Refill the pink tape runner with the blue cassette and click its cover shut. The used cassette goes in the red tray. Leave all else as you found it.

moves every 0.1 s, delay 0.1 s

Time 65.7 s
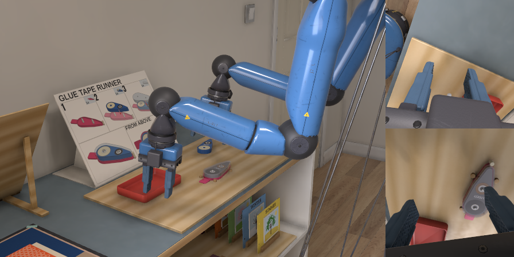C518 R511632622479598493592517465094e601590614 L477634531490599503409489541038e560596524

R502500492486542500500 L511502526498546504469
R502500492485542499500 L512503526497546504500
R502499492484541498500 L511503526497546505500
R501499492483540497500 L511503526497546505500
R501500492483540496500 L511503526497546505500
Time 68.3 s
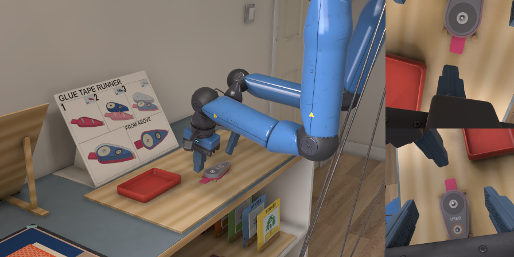C518 R514633603465580451419500559094e613594614 L503642586493596528580522445000e571597522

R499517499 L504511508488500497500
R498521499 L506516513483500495500
R498522499500499500500 L508519515481500494500
R499519499 L507519511487500496500
R500515499 L505519506495500499500
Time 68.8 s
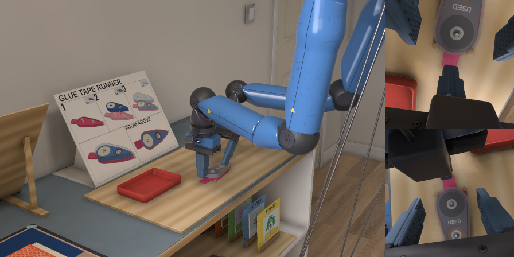C518 R514643602465580451419500558074e612594614 L506650591500600502581501441000e562596531

R500511499 L503519502499500500500
R501508499 L501516500
R500507500 L501515500
R498509501
R497509502
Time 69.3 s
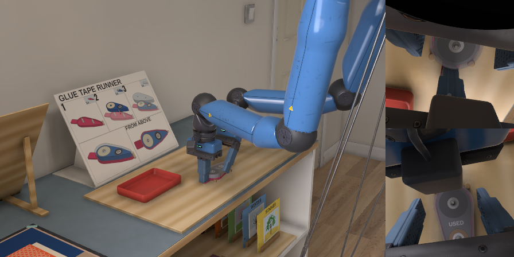C518 R514649601465580451419500558074e612593614 L507654592499600501581501441000e560596533

R497508502500500500460
R498504502500500500460
R498501501500500500460
R498500501500500500460
R499501501500500499460
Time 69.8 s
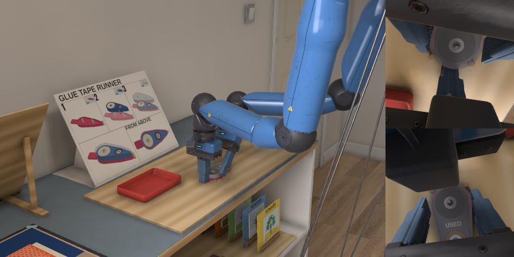C518 R514651602464580451419499558057e611594614 L507654592499600500581501441000e560596533

R500501500500500499490
R500501500500500500490
R500501500500499500490
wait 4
R499497500
R499494500
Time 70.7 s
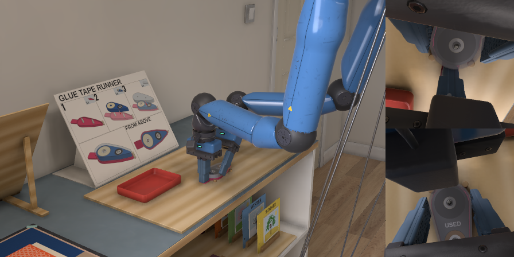C518 R514651602464580452419499559057e612594614 L507654592500600500581500441000e560596533

R499490500
R500487500
R500492501
R498494501
hold
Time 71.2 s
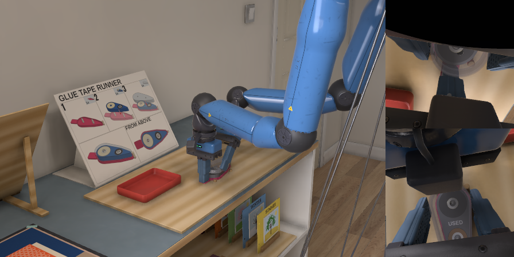C518 R514647601465580451418499558057e612594614 L507654593499600500581501441000e560596533

R498500501
R498501501
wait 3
R497501502
R496502502
hold
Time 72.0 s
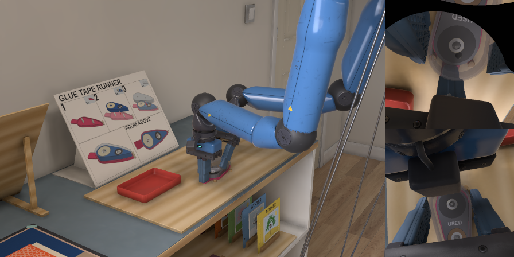C518 R514645602465580451418499558057e612594614 L507654593499600500581501441000e560596533

hold
hold
R502494507500501499500 L501504499500500498500
R508488515501503499500 L501491499502500497540
R518487522503510497500 L503474503509500493540
R528489527506517495500 L505461506516500490540
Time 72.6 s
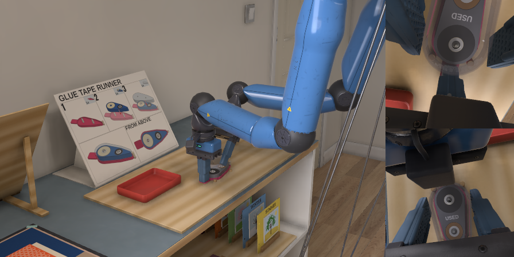C518 R515643605464580453420500560057e614594614 L507653593502600501581499441000e560596533

R535493531507522493500 L507463506516500490540
R538496533508525491500 L506473506512500491540
R538500534507526489500 L502487505507500495540
R535504534506525490500 L499497502502500498532
R528505527505520492500
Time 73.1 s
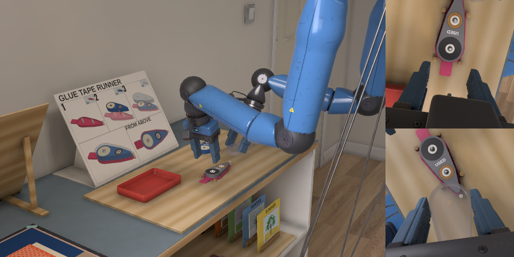C518 R534639621463590478451500587057e631597610 L510637596517595524581500441062e559596531

R521503518503514494500 L500500500500500500500
R511502509502507496500
hold
R500501500
hold
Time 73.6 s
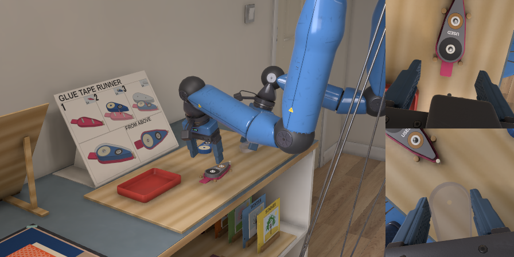C518 R544641630468594491471499596057e637597608 L509637596518595524581500441079e559596531

hold
hold
R501499499
R503499499
hold
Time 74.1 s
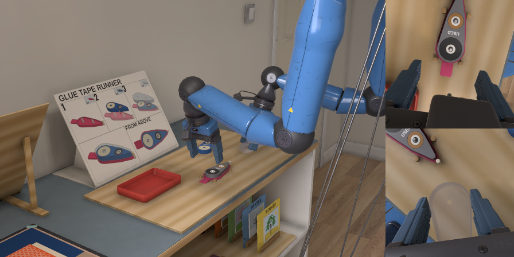C518 R544641630468594491471500596057e637597608 L509637596518595524581500441079e559596531

hold
L501502501
L505509507
L509516513500500500486
L511522517
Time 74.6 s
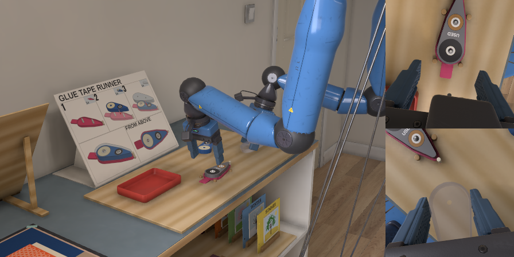C518 R544640630468594491471499596057e637597608 L510639597518595524581499441079e560596532

L511525518
L507523512
L503519504
L501510500501499500500
L500503499
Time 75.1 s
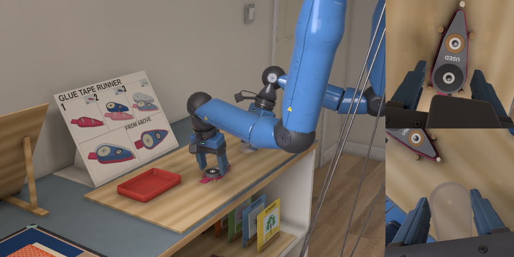C518 R544641630468594491471500596057e637597608 L515651604518595524581499441065e560596533

hold
L500500500500500501460
L500499500500500501460
L500499500500500500460
hold
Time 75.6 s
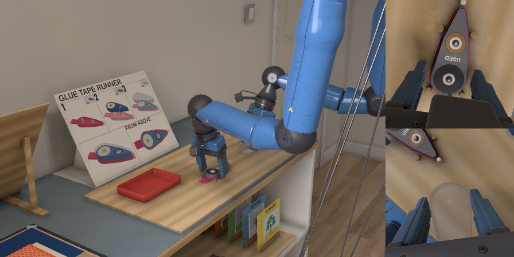C518 R544641630468594491471500596057e637597608 L515652604517595525581500442065e561596532

L500500500500500500460
L500500500500500500490
L500500500500500500490
L500500500500500500490
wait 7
L500491500
L500482499
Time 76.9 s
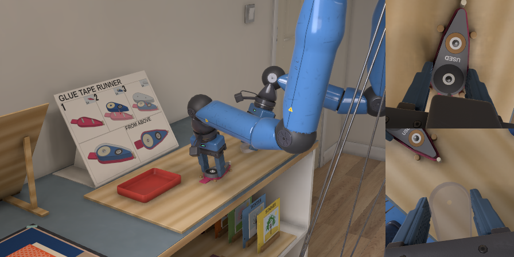C518 R544641630468594491471500596057e637597608 L515651604517595525581500442048e561596532

L498478498
L493479496
L480485489
L468491482
L460494478
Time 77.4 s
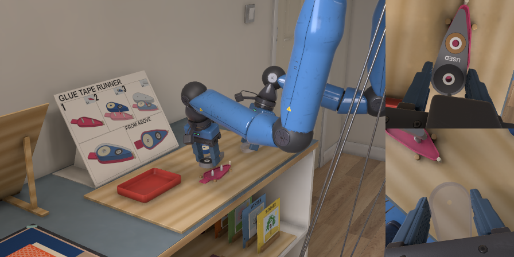C518 R544640630468594491471500596057e637597608 L508641600517595525581500442048e559596533

L457495476
L456496475
L457497475
L457498476
L457499476
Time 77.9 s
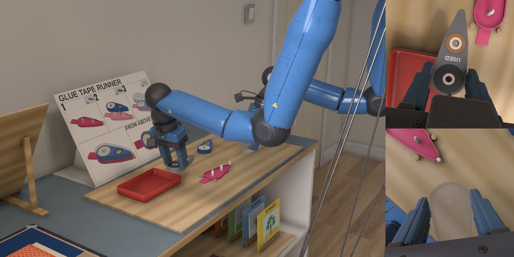C518 R544641630468594491471500596057e637597608 L484639587518595525581500442048e546593536

L457501475
L460503477
L472508484
L485512491
L494508496
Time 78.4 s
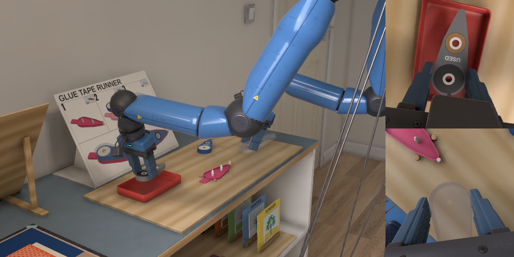C518 R544641630468594491471500596057e637597608 L464642577518595525581500442048e530587537

L499502499
hold
hold
L500509500500501500500
L500518500
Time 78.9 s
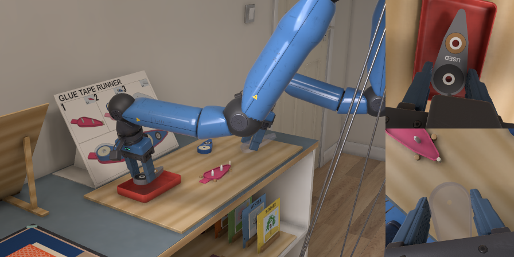C518 R544641630468594491471500596057e637597608 L463644576517595525581500442048e529587537

L500519500
L500514500500500500510
L500507500
L500502500
hold
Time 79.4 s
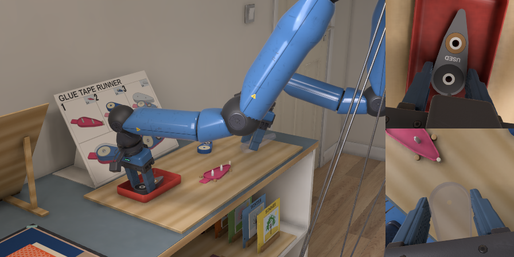C518 R544641630468594491471500596057e637597608 L463651576518595525581500441049e528586537

hold
hold
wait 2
L501487500
L502476502
L507474512500498500500
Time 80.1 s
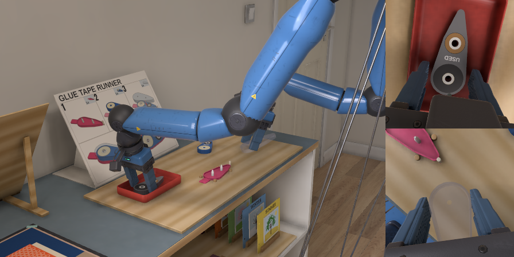C518 R544641630468594491471500596057e637597608 L463649576518595525581500441058e529586537

L514478523500497499521
L520484535501496499500
L525490544501494499500
L527494547501494499500
L527495547502494499500
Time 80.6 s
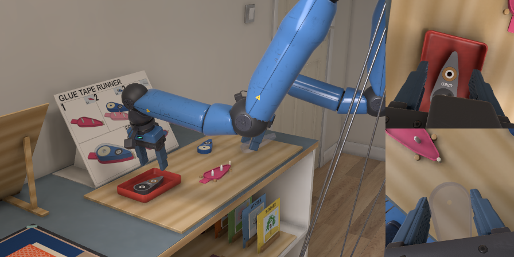C518 R544641630468594491471499596057e637597608 L472639591517595526585500447068e534588540

L527496547502494499500
L527497547502494499500
L527498547502494500500
L527498547501493500500
L527499547501493499500
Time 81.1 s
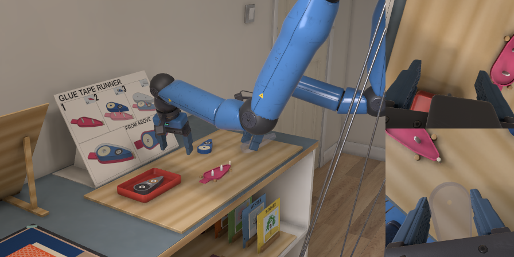C518 R544641630468594491471499596057e637597608 L488637617514594531590500457079e541589547

L527500547502494499500
L527501546502494499500
L526501544502494499500
L520501536502496500500
L514501525501497500500
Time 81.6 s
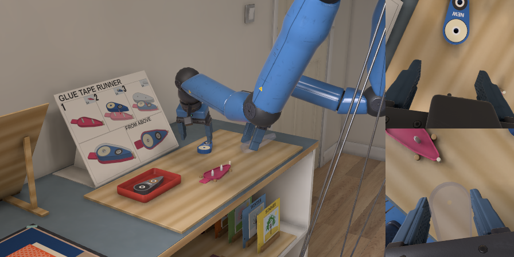C518 R544641630468594491471499596057e637597608 L504637642512593534595499469079e544586558

L507500512
hold
hold
hold
L500499500
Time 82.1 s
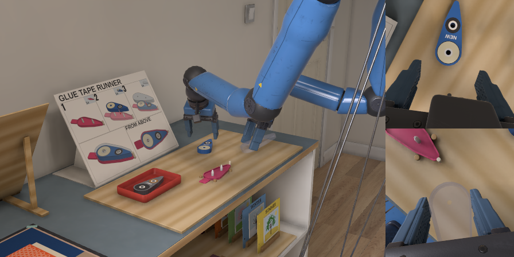C518 R544641630468594491471500596057e637597608 L507638649511593535596500472079e545585561

hold
L500499500
hold
hold
L501508507
L503517515500499500486
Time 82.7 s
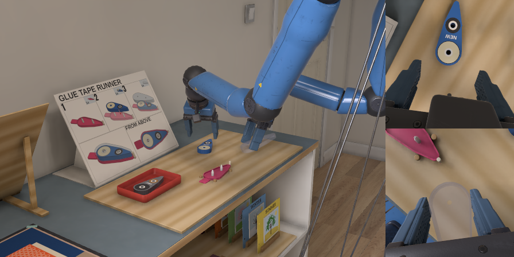C518 R544641630468594491471500596057e637597608 L507637649511593535596500471079e545585561

L503522520
L503525519501499501500
L502523512
L501518504
R500499499 L500509500
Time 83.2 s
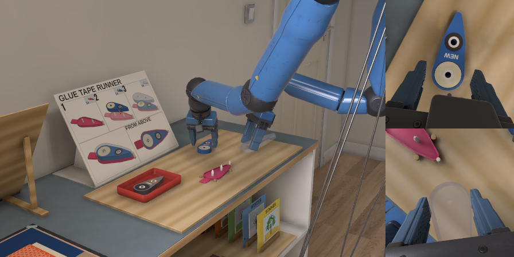C518 R544641630468594491471500596057e637597608 L509649658510593536596500473065e543581568

L500502499500500500500
hold
L500499500500500500460
L500500500500500500460
L500500500500500500460
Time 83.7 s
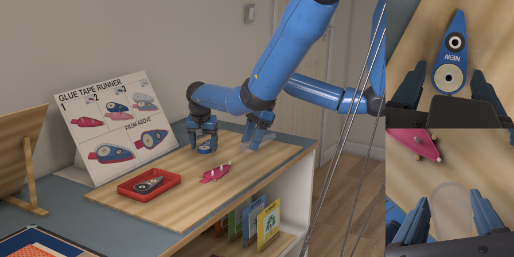C518 R544640630468594491471500596057e637597608 L509652658510593536596500473065e543580569

hold
L500499500500500500460
L500499500500500500490
L500500500500500500490
L500500500500500500490
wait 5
L500490500
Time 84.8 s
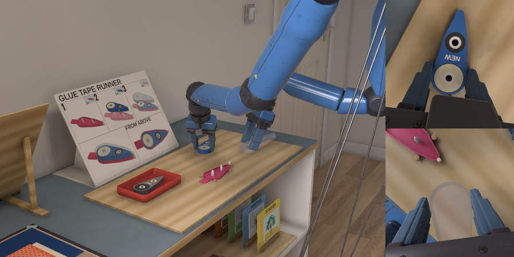C518 R544640630468594491471500596057e637597608 L509652658510593536596500473048e543580569

L500480499
L501477494500501500500
L502479487500502500500
L504485471500505500500
L506492456500508500500
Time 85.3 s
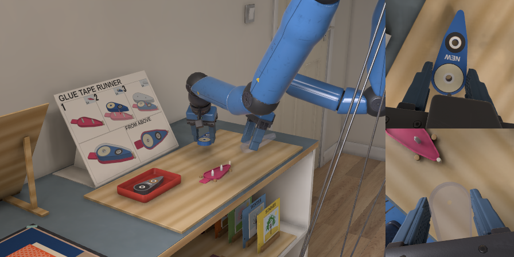C518 R544640630468594491471500596057e637597608 L509643655510593536596501471048e544583565

L507495447500510500500
L507496445500511499500
L508499444500511499500
L508501445499510500500
L508502446499510500500
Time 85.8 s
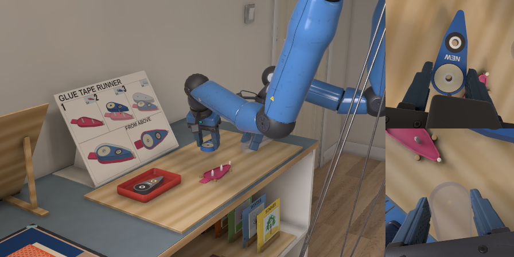C518 R544640630468594491471500596057e637597608 L512640627517593534589501455048e552593545

L507504449500510500500
L505510462500507500500
L503514477500504500500
L501510490
L500504498499501500500
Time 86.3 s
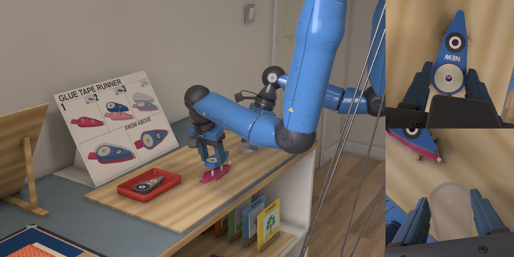C518 R544640630468594491471499596057e637597608 L515643604521593531582501442048e561596531

L500500501
L500499500500500500500
L500500500
L501505500
L501509500
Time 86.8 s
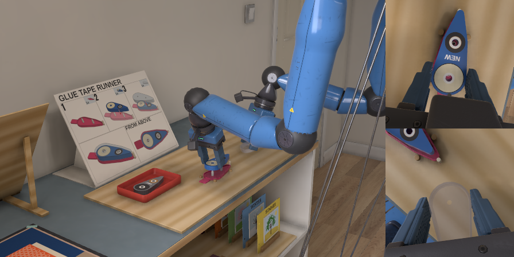C518 R544640630468594491471500596057e637597608 L515644603521593531581500442048e561596531

L500510500
L500510500
L500510500
L500509500
L500505500
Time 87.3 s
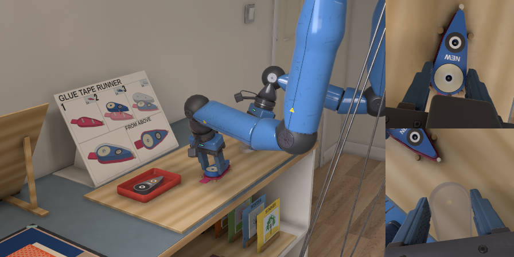C518 R544640630468594491471500596057e637597608 L515650604521593531581500442048e561596531

hold
hold
L500500500500500499515
hold
L500500500500500500500
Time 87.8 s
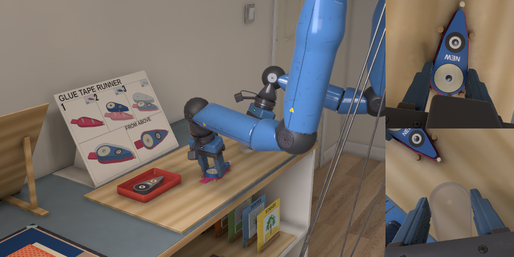C518 R544640630468594491471499596057e637597608 L515651604522593531581500442048e561596531

hold
hold
hold
hold
hold
R496499496499497501500 L500494500
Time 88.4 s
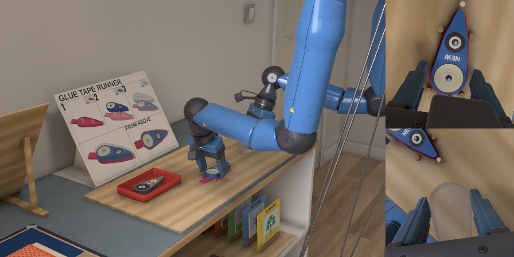C518 R544640630468594491471500596057e637597608 L515651604522593531581500442063e561596531

R487499488498492503500 L500483500
R477498480497487506500 L497476493500499503500
R469497472496482508500 L492475481501499508500
R465497467495478509500 L487478469501498512500
R463497465494477509500 L484482460500497514500
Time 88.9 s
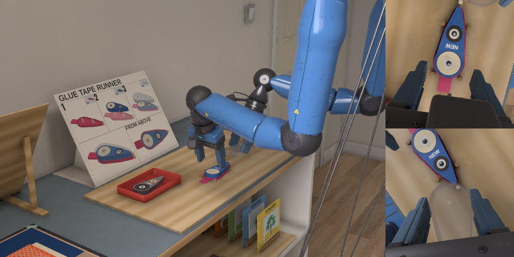C518 R532640620463590478449500586057e632597610 L512641598514594532582508443063e563596529

R464499465493477509500 L485488461498498513500
R465500466492478508500 L488493470497499511500
R472504473493482506500 L492496482498499507500
R483510484495489504500 L497499493
R493511493498495502500
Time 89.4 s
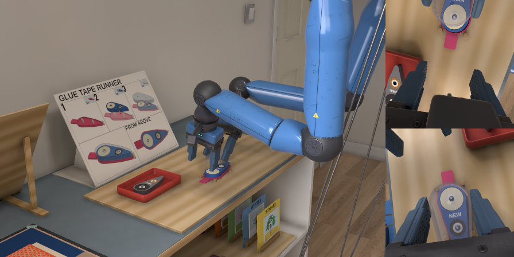C518 R514641603464581453421500561057e615594613 L505636582495595530581522445063e573597521

R498505498 L500500500
R500500500500499500500
hold
R501500500
hold
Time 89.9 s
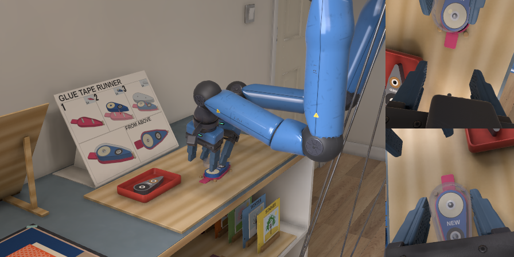C518 R513643602465580451418500558057e612594614 L505636582495595530581522445063e573597521

R500500500
hold
R500501500
R501507499
R501513499
R500513500500501500500
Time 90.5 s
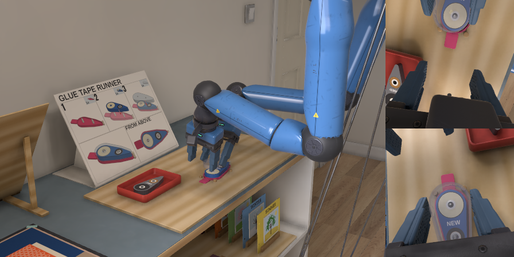C518 R514645602465580451418500558057e612594614 L505636582495595530581522445063e573597521

R500511500
R500510500
R500510500
R500511500
R501513500
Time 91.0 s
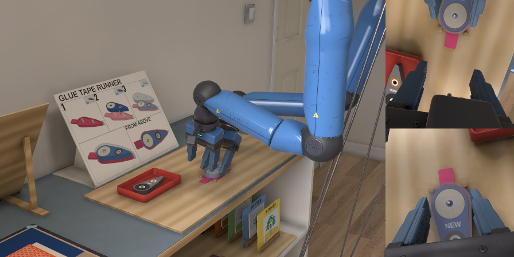C518 R513651602465580451419500559057e612594614 L505636582495595530581522445063e573597521

R501513500
hold
R500513500
hold
hold
